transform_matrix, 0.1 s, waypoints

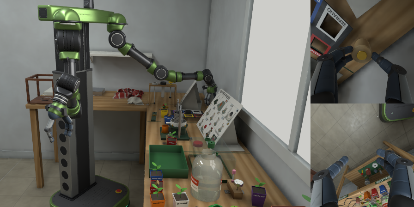R 334 -544 980, 1 1 -100, 3 100 1, 67, tips 0 -42 145, 12 41 147, -12 42 147. L 640 658 900, 0 0 -100, 36 93 0, 41, tips 0 29 145, 12 -29 147, -12 -28 147. Base. Camera 1224 -1329 1451, -46 85 -27, 88 48 3
right matrix: -1.000 0.031 0.005 0.334 0.031 1.000 0.006 -0.544 -0.005 0.006 -1.000 0.980; gripper: 0.067; thumb: 0.000 -0.042 0.145; index: 0.012 0.041 0.147; middle: -0.012 0.042 0.147
left matrix: -0.934 0.358 0.004 0.640 0.358 0.934 -0.003 0.658 -0.005 -0.001 -1.000 0.900; gripper: 0.041; thumb: 0.000 0.029 0.145; index: 0.012 -0.029 0.147; middle: -0.012 -0.028 0.147
base: 0.000 0.000 0.000

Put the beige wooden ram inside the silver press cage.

right matrix: -1.000 0.031 0.006 0.334 0.031 1.000 0.006 -0.544 -0.005 0.007 -1.000 0.980; gripper: 0.068; thumb: 0.000 -0.043 0.145; index: 0.012 0.042 0.147
left matrix: -0.934 0.357 -0.003 0.631 0.357 0.934 -0.002 0.653 0.002 -0.003 -1.000 0.964; gripper: 0.027; thumb: 0.000 0.017 0.142; index: 0.012 -0.018 0.144; middle: -0.012 -0.019 0.144
base: 0.000 0.000 -0.001
